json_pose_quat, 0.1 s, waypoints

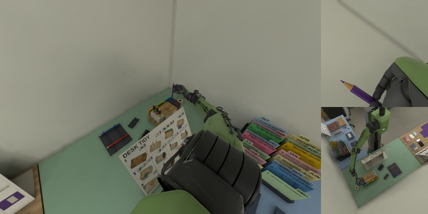R 487 -636 223, 83 56 2, 56 -83 0, 0, tips 18 35 106, 19 55 108, 7 44 65, -10 42 57. Base. Head -49 46. Camera 103 -61 721, 46 -52 -72, -75 -66 0
{"arm": {"position": [0.487, -0.636, 0.223], "rotation": [0.210, -0.670, -0.206, -0.681], "gripper": 0.000, "thumb": [0.018, 0.035, 0.106], "index": [0.019, 0.055, 0.108], "middle": [0.007, 0.044, 0.065], "ring": [-0.010, 0.042, 0.057]}, "base": [0.000, 0.000, 0.000], "head": [-0.851, 0.800]}

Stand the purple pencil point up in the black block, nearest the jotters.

{"arm": {"position": [0.487, -0.636, 0.216], "rotation": [0.208, -0.676, -0.206, -0.676], "thumb": [0.018, 0.039, 0.104], "index": [0.019, 0.051, 0.106], "middle": [0.007, 0.044, 0.064], "ring": [-0.010, 0.041, 0.058]}, "head": [-0.845, 0.800]}
